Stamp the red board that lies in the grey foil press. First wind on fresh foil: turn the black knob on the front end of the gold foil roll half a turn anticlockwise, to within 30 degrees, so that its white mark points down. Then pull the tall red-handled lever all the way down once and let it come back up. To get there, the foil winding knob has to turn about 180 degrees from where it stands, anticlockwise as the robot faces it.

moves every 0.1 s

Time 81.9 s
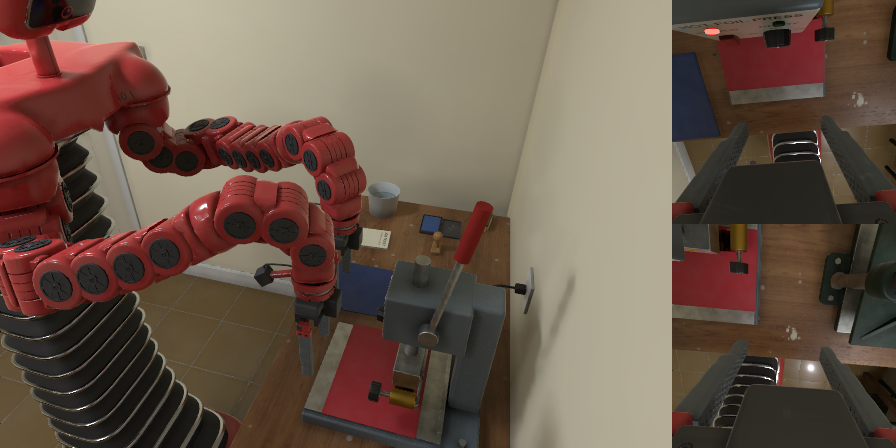C535 R489666386500600500471500404080e440604384 L500672436500600500471500404080e469610473

R499499501500500500485 L499499501500500500480
R500500501501500499500 L500497500500500499500
R502502501503500498500 L502496499499500498500
R506505502508500495500 L505493497498501496500
R511509504513500492500 L509489495497501494500
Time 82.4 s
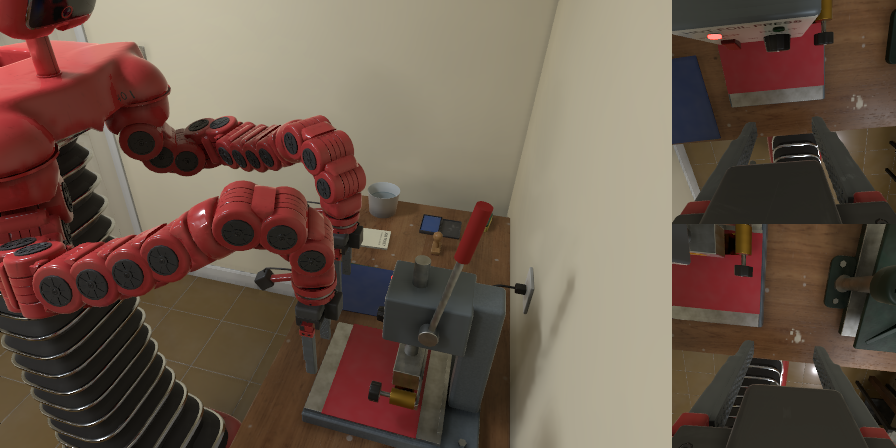C535 R490667386502600503471504404065e440606382 L501671435502600499470500404060e469609473

R515514505517500489500 L513486493496501493500
R517516505519500487500e491533473 L515484492495501492500e501495499
R517520505520501486500 L516483491495501491500
R517522506520501485500 L516483490495501490500
R517527508519502483500 L517483490495501490500
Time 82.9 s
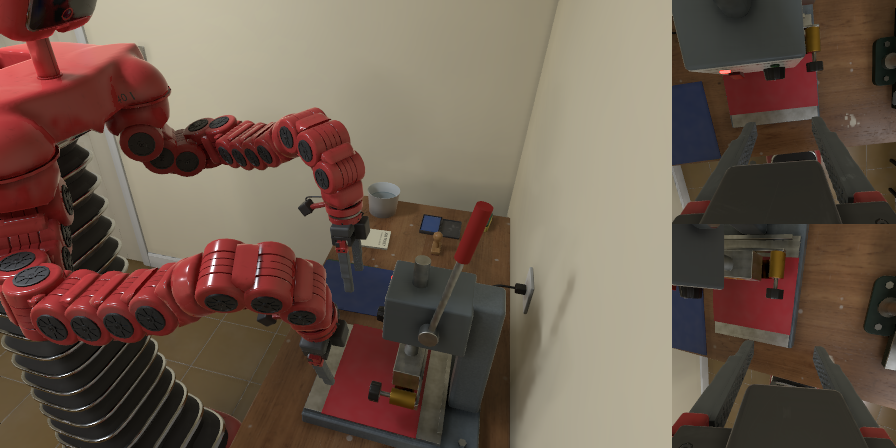C535 R498676388520593531474536410065e437620372 L508664431514599492469497405060e468607474

R517533509517503482500 L518484490495502491500
R515534510513504483500 L516485492495502492500
R512532510508503485500e482543506 L512488493496501493500e500505496
R509529510503503488500e485534513 L509490495497501495500
R508526510501503490500e491535521 L508492496498501495500
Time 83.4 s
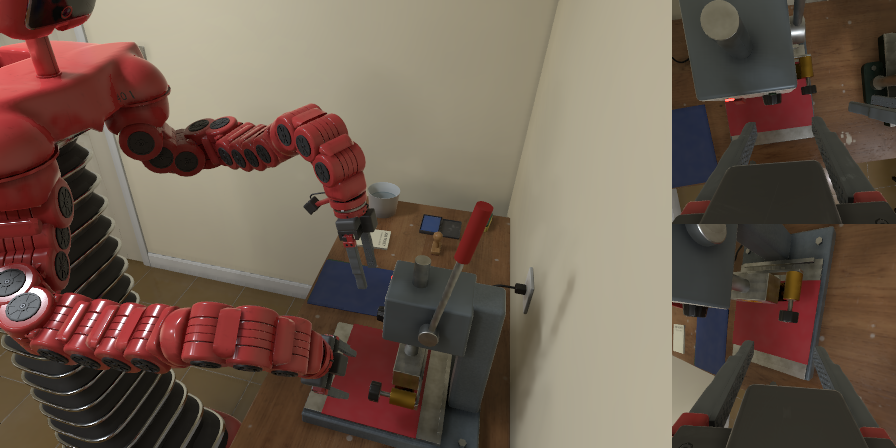C535 R504690391539581543480553418065e429641372 L514659427524596487466495406060e468607473

R508525510499503491500e499543537 L508491496498501495500
R507527511497503492500e506547552 L508490496497501495500
R506530512494504493500e508542562 L509489496497500495500e500503497
R503533514492504494500e509536563 L509489496497500495500e500506495
R503533516488503495500e508534568 L510488494497501494500e502505494
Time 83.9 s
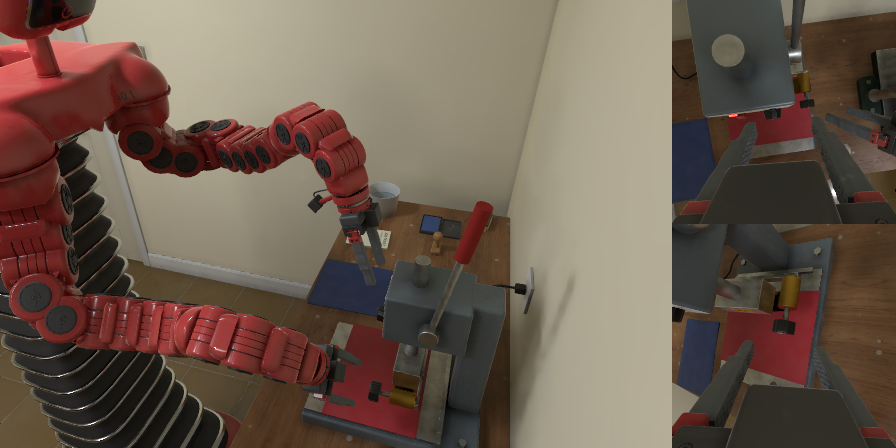C535 R507701396550578536482551416065e430658392 L519655425530594483465494406060e468608473

R503534517483503495500 L512486493497501493500
R503532519478503495500 L514483491496502491500
R503527518476502494500 L516480491496501490500
R502520516475502494500e496514547 L516479490495502490500e500502495
R502515514474501494500 L516478491495501490500
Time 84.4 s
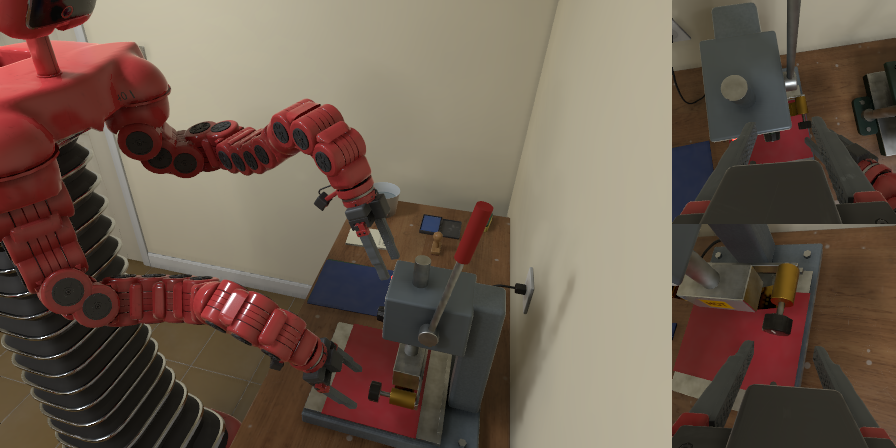C535 R509714402557581512482526405065e430668421 L525648421541588478462494408060e467607471

R502509511474501494500 L516478490495501490500
R501506511474500494500 L516476490496501490500
R502504509474500493500 L515475491496502490500
R502504509475500493500e484552526 L515475490496502490500e500498496
R502503508475499493500 L515475489496502490500
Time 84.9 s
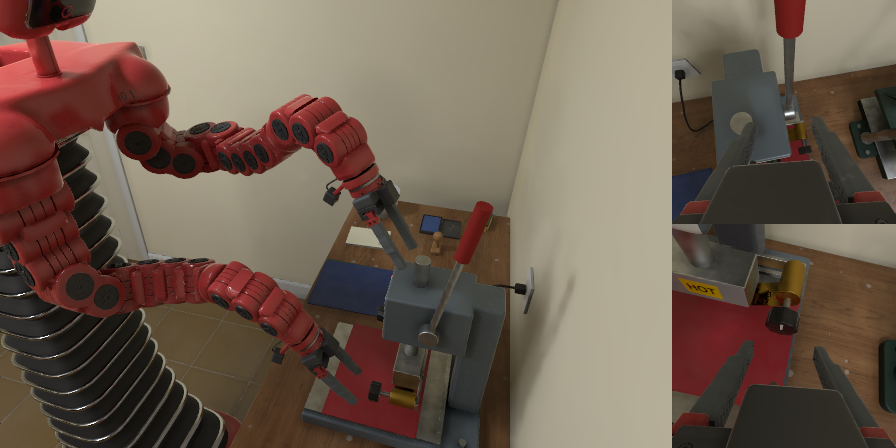C535 R509718406562577488484497401065e424673441 L531640418551582472460494409060e468606470

R504498505474499492500 L515475490496501490500
R506493506473498490500 L515475491496501490500
R503497505475498491500 L514473491496501489500
R501499504476497491500 L513473491496501489500e502508489
R501499503476496491500 L513473492496501490500e502510486
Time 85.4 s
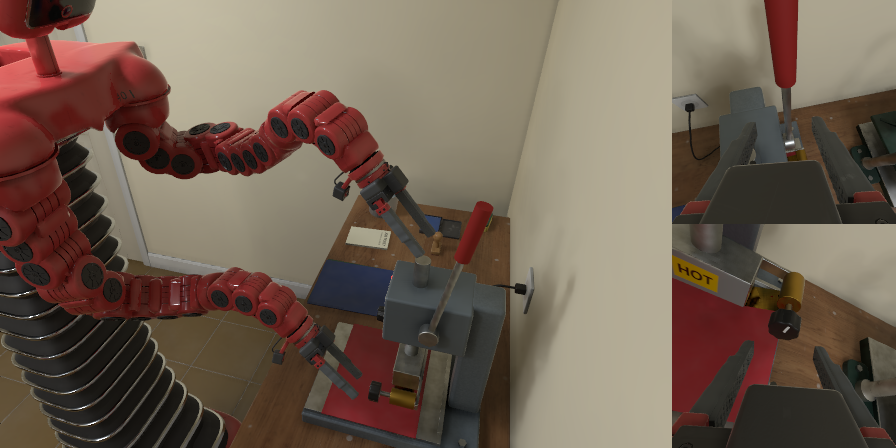C535 R510719407571560463484462409065e416690447 L538628413562571466457495410060e467605469

R501500503476496491500 L513475491496501490500
R500501502476495492500 L515475492497501490500
R500501503477494492500 L513474492497501490500
R499500501477493491500 L511475494497501491500
R499500501478492491500e486521491 L508480494497501492500e501505492
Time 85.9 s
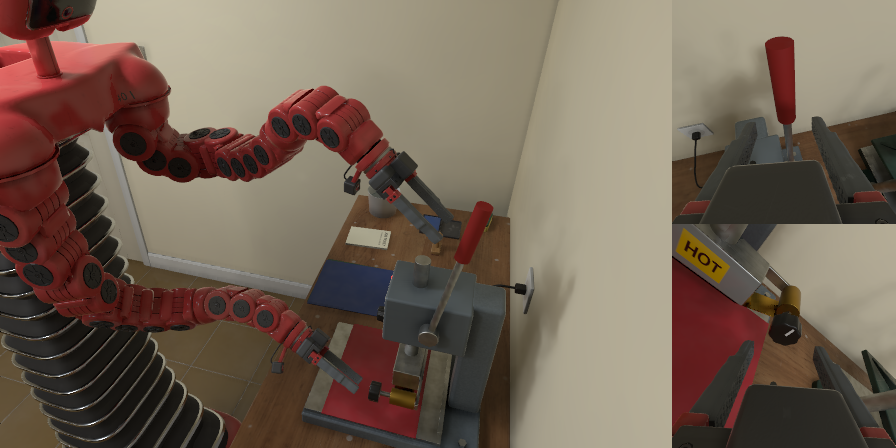C535 R510720408580537452484436425065e407701448 L545618410570561463455497411060e468605466

R499501501479491492500e481525483 L505486496498501494500
R499502501479489492500 L503492497
R499502501479488493500 L502496499499500498500
R499500501479488493500
R499499501480488494500 L498498500
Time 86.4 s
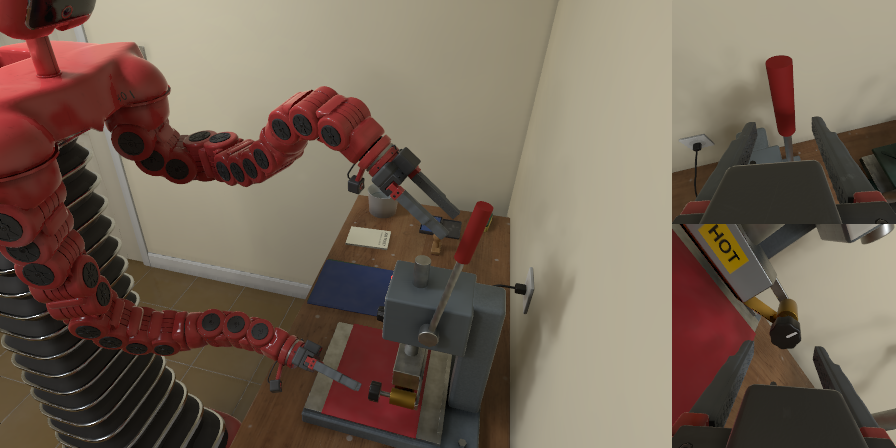C535 R510721408589514457486417445065e399711439 L546616409572557461454497411060e468607464

R499499501481487494500
R498499499483488495500
R498499499486490497500
R498498500490492498500
R499498501494495499500
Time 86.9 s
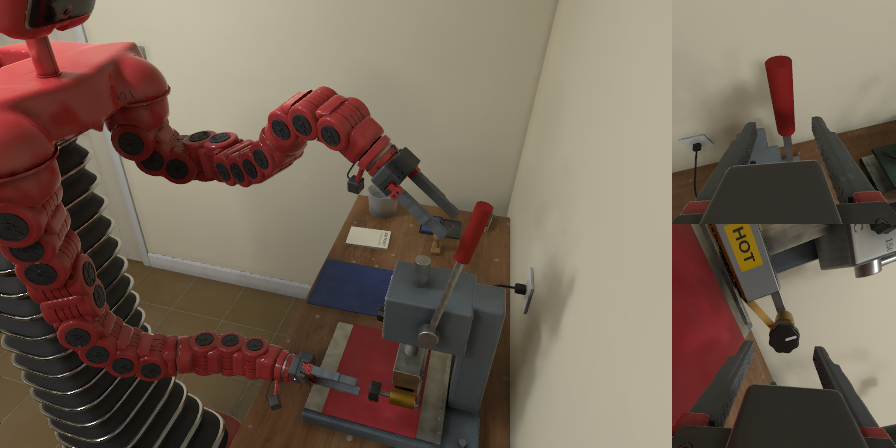C535 R510721408595501468488409461065e395716426 L546616409572557461454497411060e468607464

R499498501497497499500
hold
hold
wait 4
R498499501 L497498500
hold
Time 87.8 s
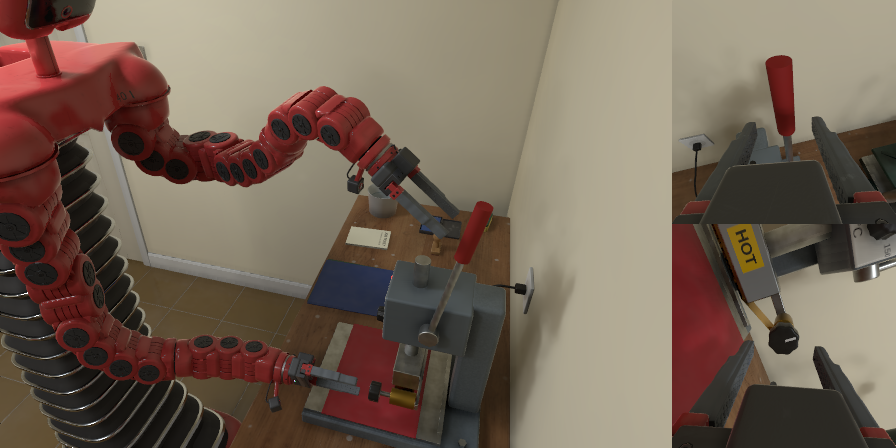C535 R510721408596500471489408463065e394716424 L546616409572557461454497411060e468607464

hold
L498498501
hold
R499498500
hold
R501498499500500500489 L501501499500500500484
R506499498 L507505496
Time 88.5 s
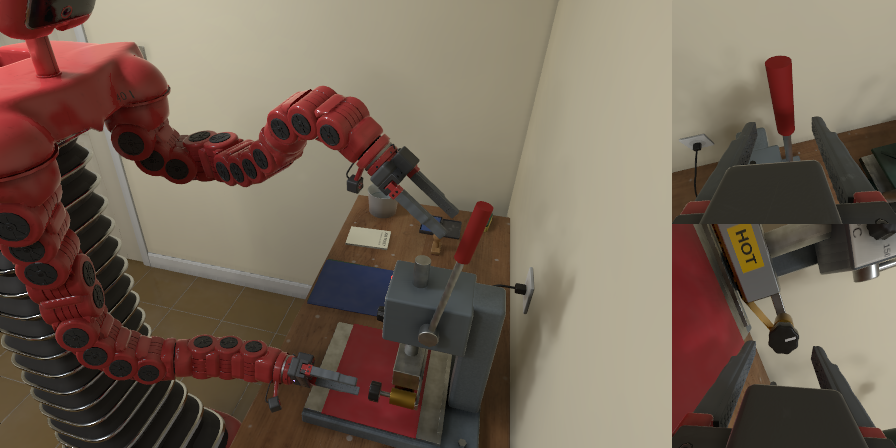C535 R510721408596500471489408463055e394716424 L546616409572557461454497411056e468607464

R514499496 L514511492e508504491
R522499494e525493496 L522517487e510504487
R526499492e528493497 L527520485e511504484
R526499491 L526523485e510501484
R521499492 L522515488e507498486
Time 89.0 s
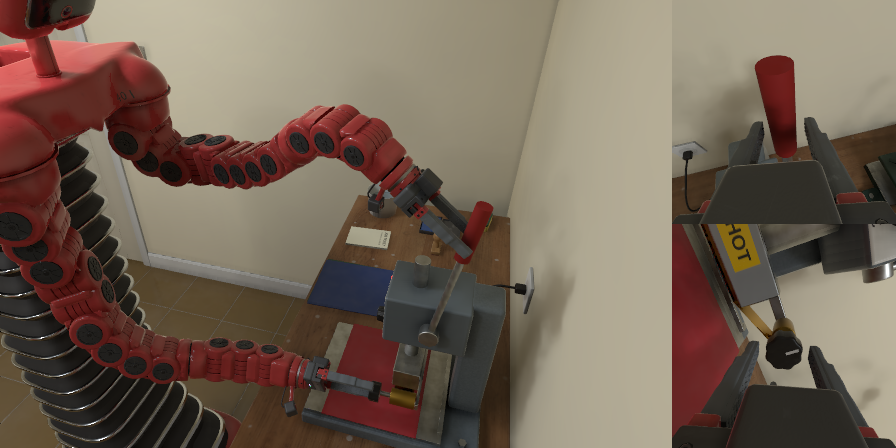C535 R519721405596499471488408464054e403713422 L556624404572558461454497411044e472607459

R515499494 L514510493e504499490
R509497497 L508504496
hold
hold
hold
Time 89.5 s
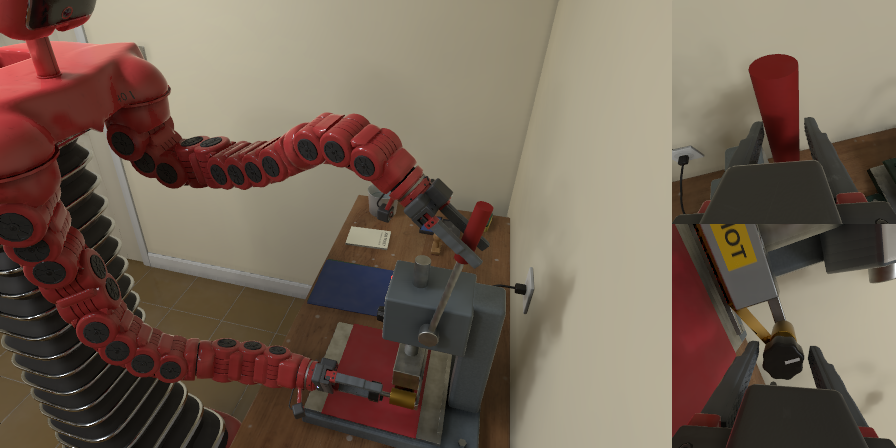C535 R523721404596500471489408463054e408712422 L559627402572557461454497411044e473607457

R499499500500500500460 L499498500500499499460
R499499500500500500460 L499498500500499499460
R499499500500500500460 L498498500500500500460
R499499501500500500460 L498498500500500500472
R499498500500500500461
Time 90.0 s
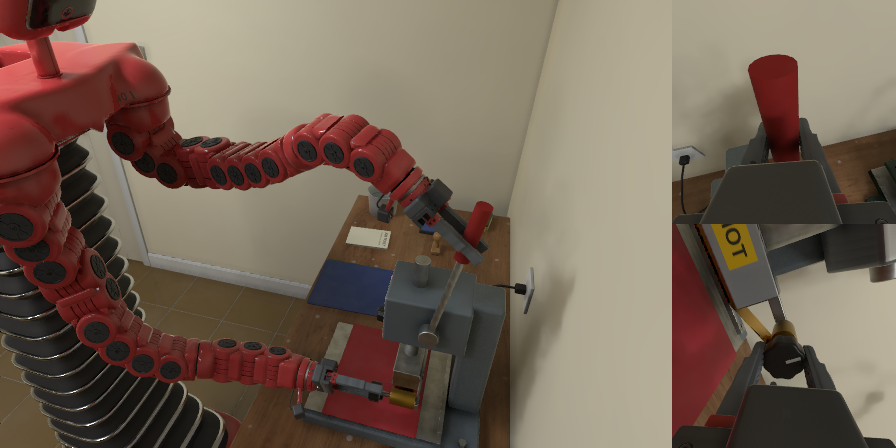C535 R523721404596500471489408463039e408712421 L559627402573557462455497411028e473607456

hold
R499498500496500501500
R499498501490500503500
R499498501477500507500
R499498501463500512500
R499498501450500515500
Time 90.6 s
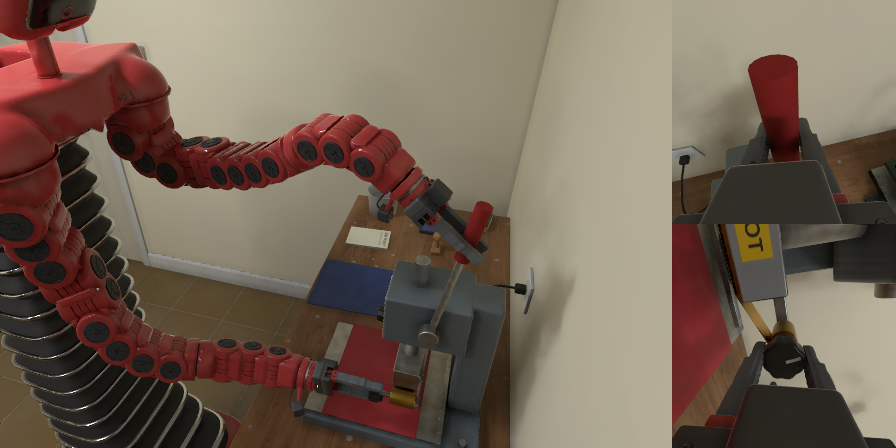C535 R523721404596500471493403478039e408712421 L559627402573557462455497411028e473607456

R499498501443500518500
R499498501439500519500
R499498501437500519500
R499499501437500520500
R499499501437500520500
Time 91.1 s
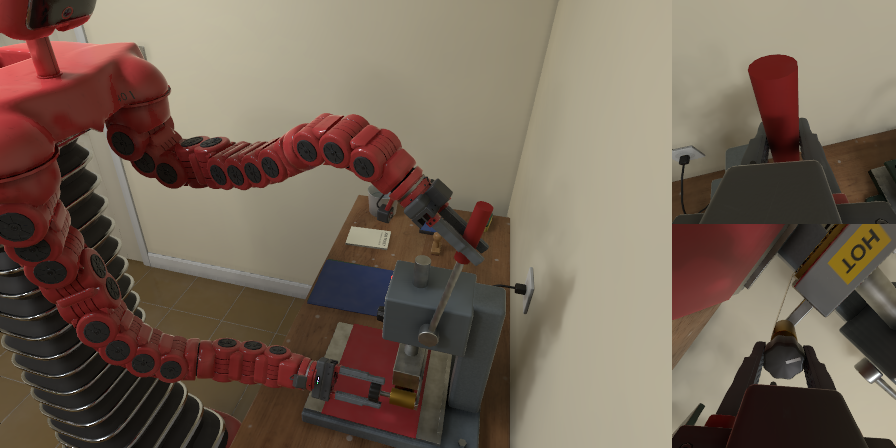C535 R523721404595500470520425564039e408712421 L559627402573557462455497411028e473607456

R499499501437500520500
R499499500437500520500e501499502
R499499500437500520500
R499499500437500520500
R499499500437500520500
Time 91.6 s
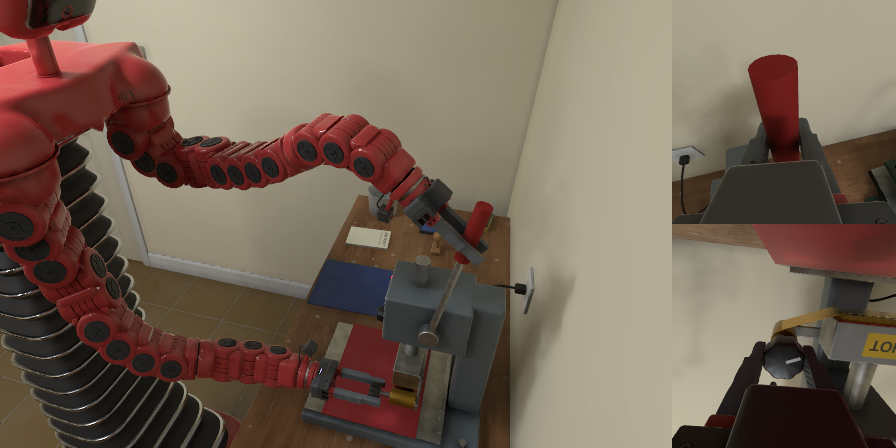C535 R523721404595500470530511595039e408712422 L559627402573557462455497411028e473607456

R499499500437500520500
R499499500440500519500
R499499500445500517500
R498499500455500514500
R498499500467500511500
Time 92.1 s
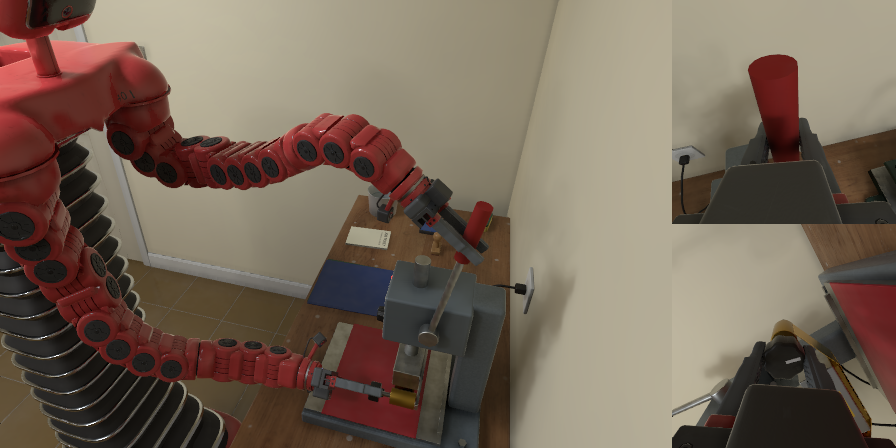C535 R523721404596500470517583553039e408712421 L559627402573557462455497411028e473607456

R498499500479500507500
hold
hold
hold
hold
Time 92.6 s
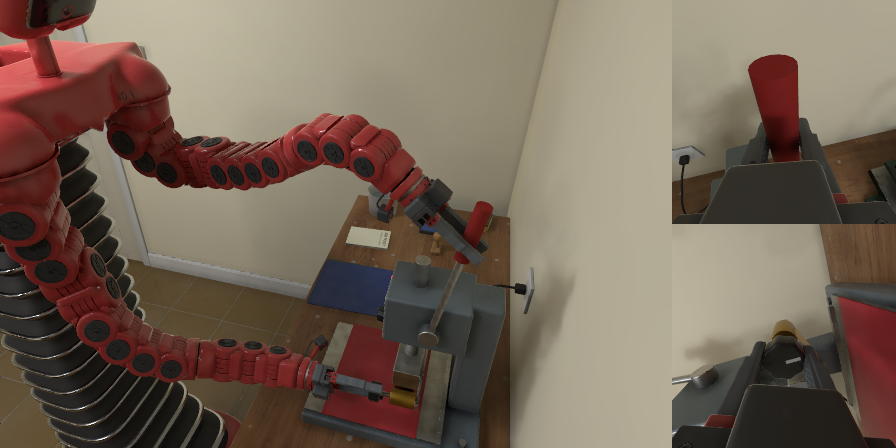C535 R523721404596500470512592537039e408712421 L559627402573557462455497411028e473607456

R499498500500500500500
hold
hold
hold
R499498500500500500519
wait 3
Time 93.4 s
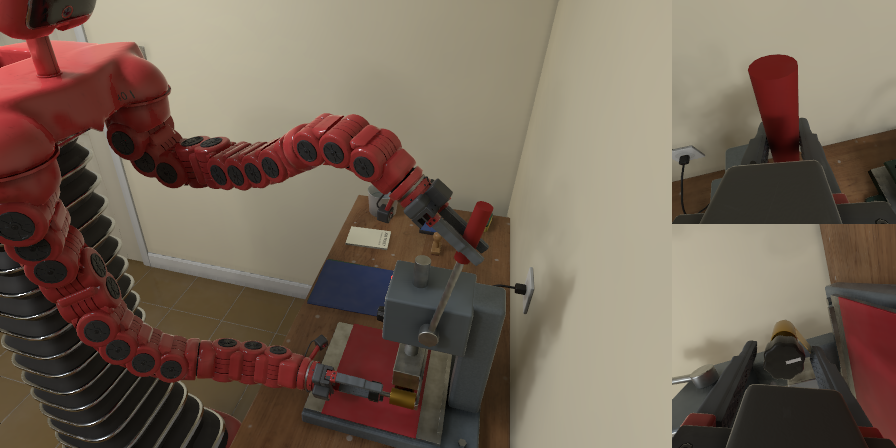C535 R523721404596500470511592537058e408712421 L559627402573557462455497411028e473607456

hold
hold
R497499501500500500522
R491499504501500500500
R482499505
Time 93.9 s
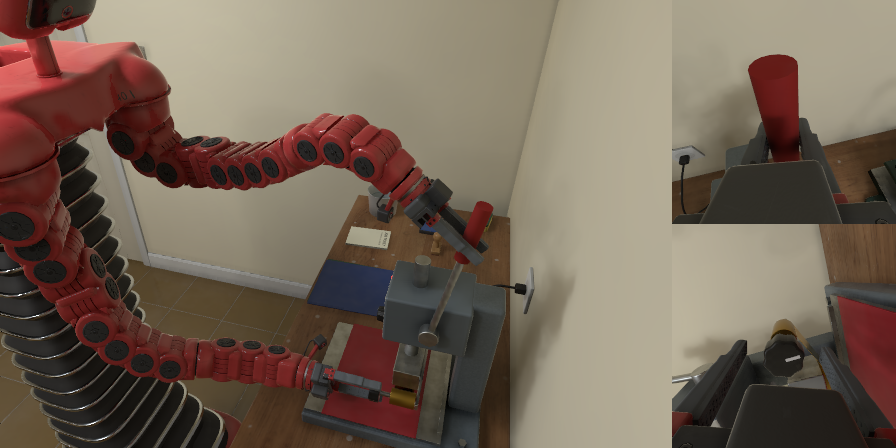C535 R521721405596500470511592537080e407712421 L559627402573557462455497411028e473607456

R468498502
R458495495499500499500 L497498500500500499500
R453492479 L493497501499501496500
R454490467498501498500 L486495503498501493500
R459489460 L477494505497501488500e485551499
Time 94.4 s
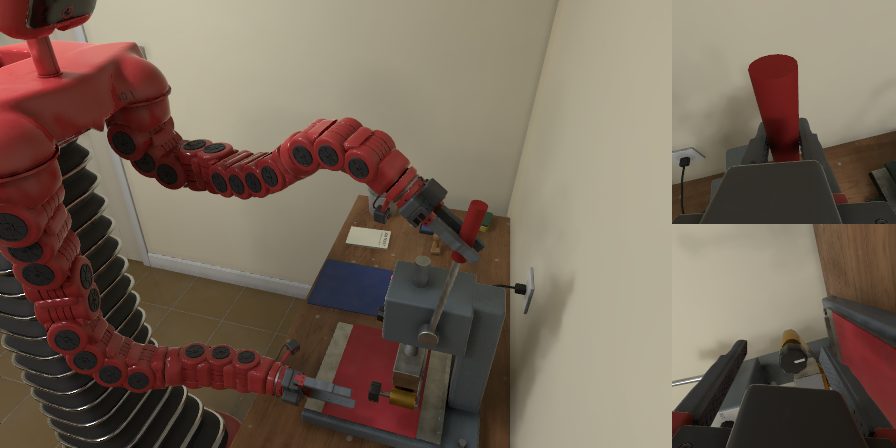C535 R507720400595501470511592537080e391716418 L558626402574555461455497411028e472612456

R465488460499501497500 L471493507496500485500e474555498
R469489462499501497500 L465492509495500483500
R473489463499502497500 L460493510494500481500
R477490466 L457495511493500479500
R481492473 L453498512493500478500
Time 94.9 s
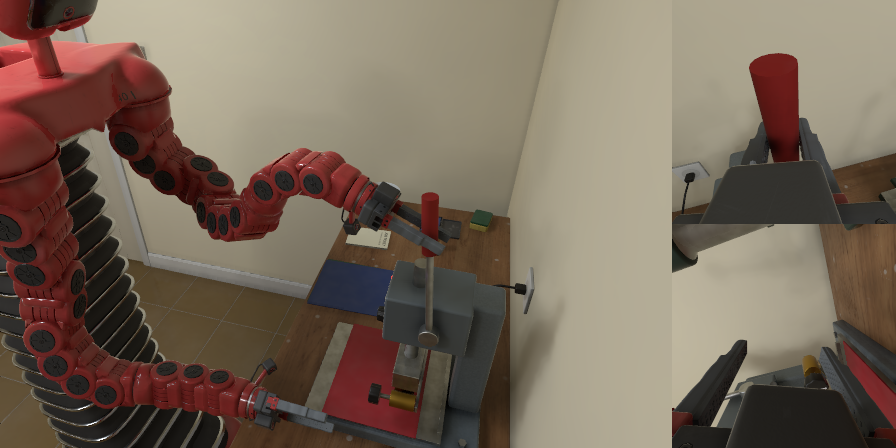C535 R494717383595498468514593535080e379715408 L543624407585528456453502412028e455638452

R486493482 L451502513493499478500
L450506514493499478500
L451509514493499478500
L452513514493499478500
L454516514493498478500
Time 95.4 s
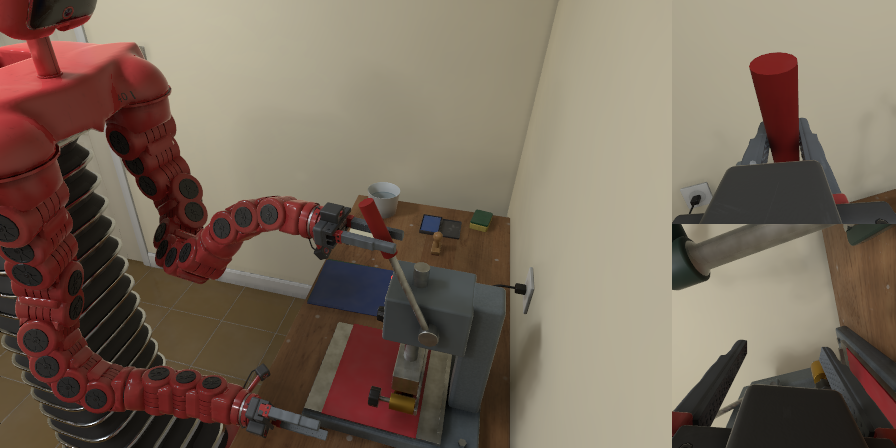C535 R492716379595498468514593535080e376714404 L524627413589493455455508411028e426662446

R499498501 L455520514493498478500
R499498501 L456523514493498478500
L457526513493499478500
L459529512493500478500
L461532511494500477500
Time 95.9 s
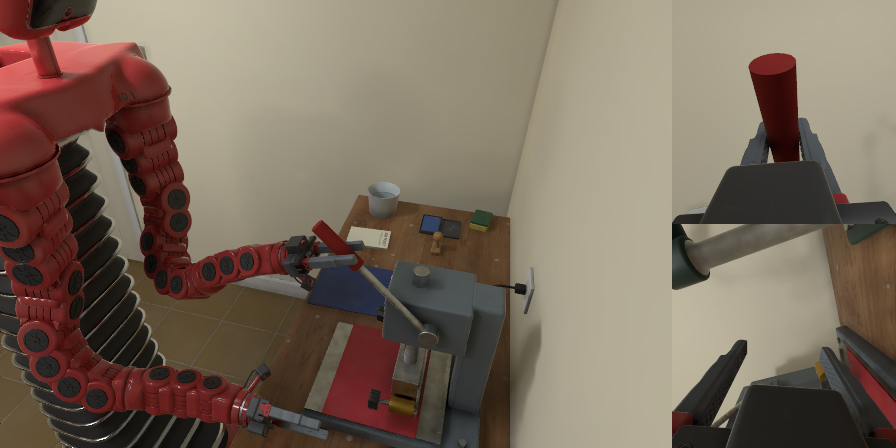C535 R492716380595498468514593535080e377714404 L507638418581458460461512409028e412691458

L463535509495501478500
L467538508495501478500
L470541507496501478500
L473542506496500478500
L477542505496500479500
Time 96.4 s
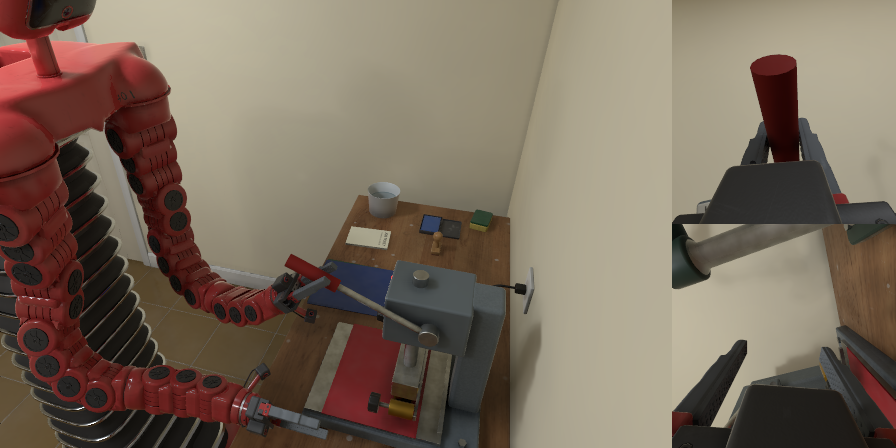C535 R492716380595498468514593535080e377714405 L494654422561428466466515407028e413710475

L481541504496500481500
L486538503497500483500
L489533501498499486500
L493526500499499490500
L495518499500499493500
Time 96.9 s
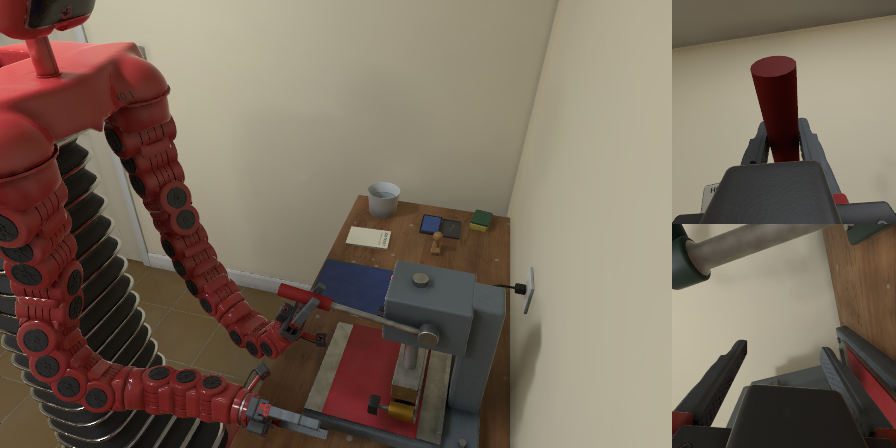C535 R492716380595498468514593535080e377714405 L489667424542414472469515406028e423715473

L497512499501499496500
hold
hold
hold
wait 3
R500498499
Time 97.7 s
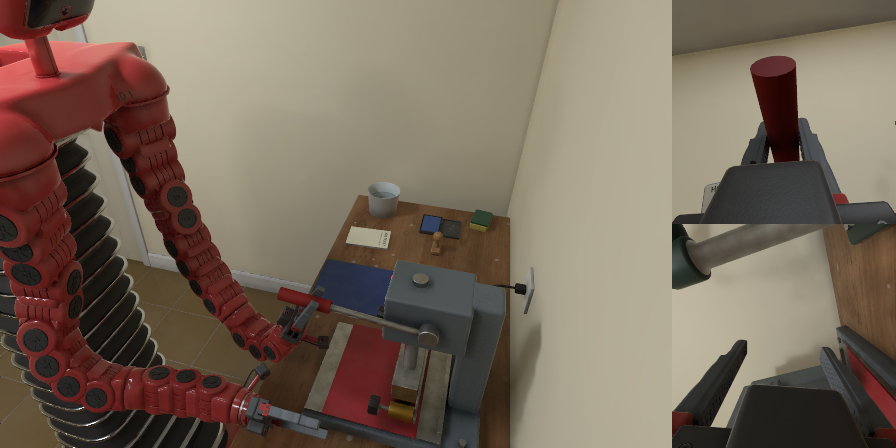C535 R491716380595497468514593535080e377714404 L489669424539412472470516406028e425714472

hold
hold
hold
hold
L500499498502500503500
L502494498503500506500
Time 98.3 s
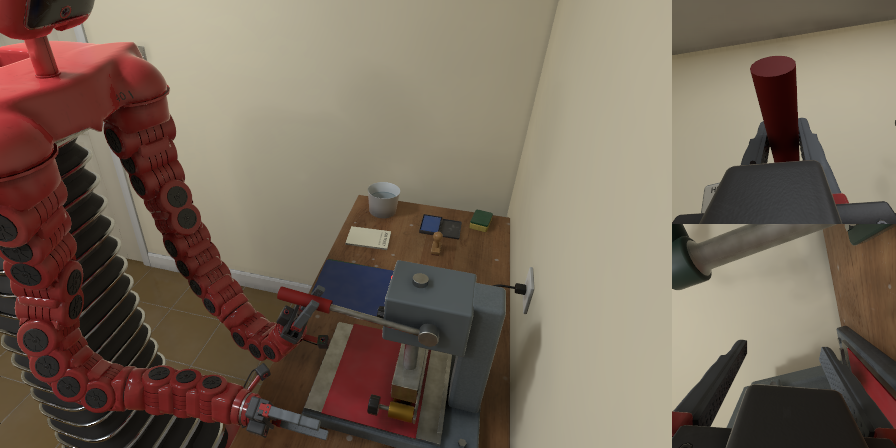C535 R492715379595497468514593535080e377714404 L489668424540413472470517406028e425714473

L504485497504500510500
L507477496505500514500
L509471496506499517500
R500500500 L512466495506499519500
L516464494506499520500
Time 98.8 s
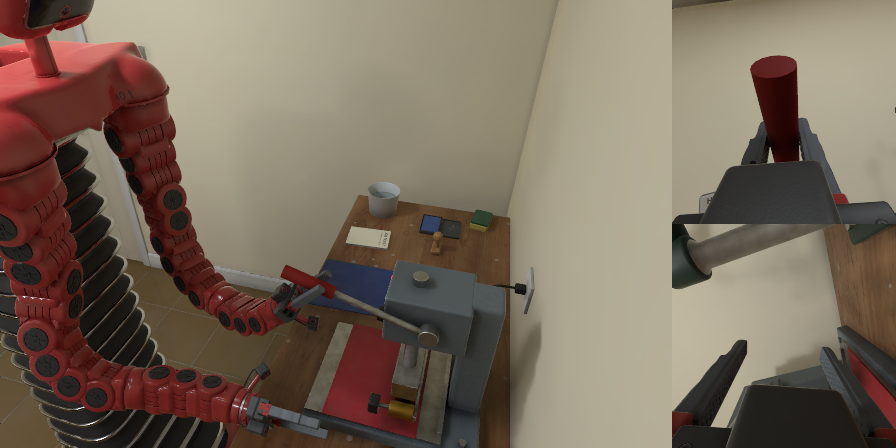C535 R492715380595497468515593535080e377714404 L493656422559428464465517408028e415713477

L518463493506499520500
L521463492505499521500
L524464492505499521500
L526466491506499521500
L528467490506499521500
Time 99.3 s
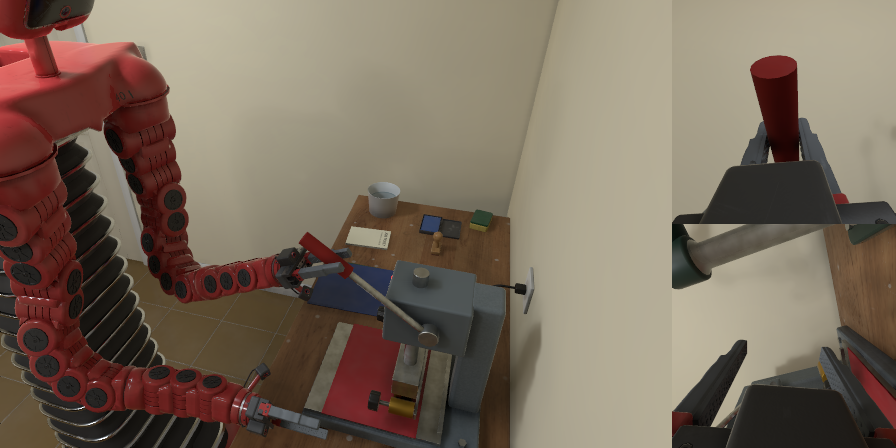C535 R492715380595497468514593535080e377714404 L503642419577451459461514409028e412700467

L531469490506499521500
L533472490506499521500
L535475489506499521500
L535478487507499521500
L537481487507500521500e532434478
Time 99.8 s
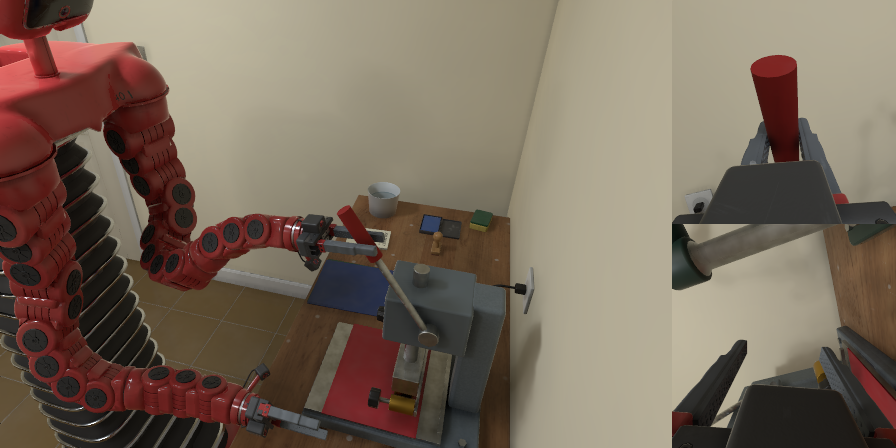C535 R491715379595497468515592535080e377714404 L518630415588482456457510410028e417671448

L538484486507500522500e544442488
L539486486507500522500
L539489485507501522500
L539492485507501522500
L539495485507501522500
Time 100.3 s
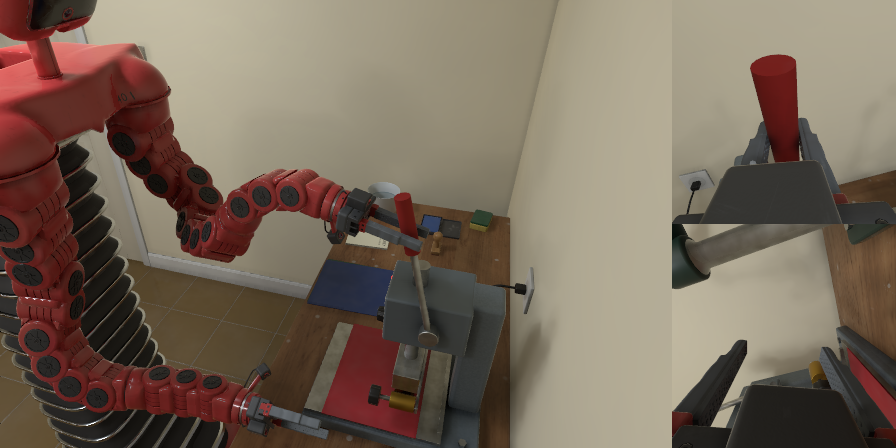C535 R492716380595498468514593535080e377715405 L536624409589516457455505411028e440648447

L538498485507501522500
L537502485507501522500e567438528
L533504487507501520500e558436523
L528506489506501518500
L520506492504501515500
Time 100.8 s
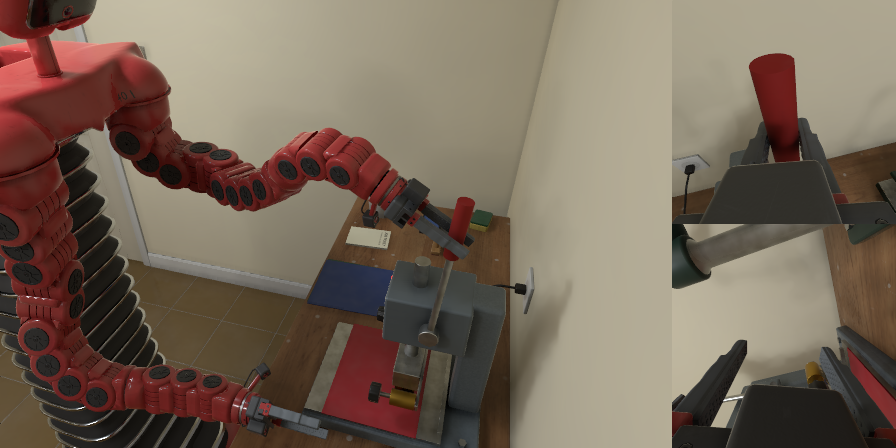C535 R492715380595498468514593535080e377714405 L555625404579547460455500411028e467622457

R499499499 L512504495503501511500
L505503497502500507520
L499501499501500504500
hold
hold
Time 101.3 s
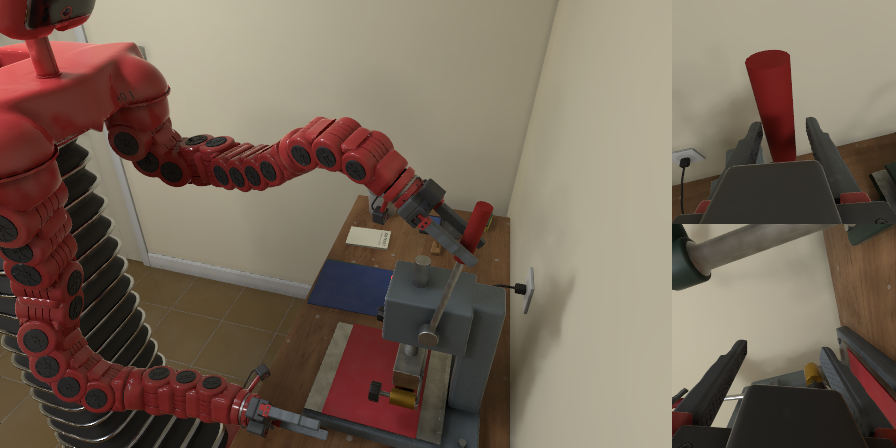C535 R492716379595497468514592535080e377714405 L557626402575554461455498411048e472610459

hold
hold
L496497503500500500532
L491495505
L481489510
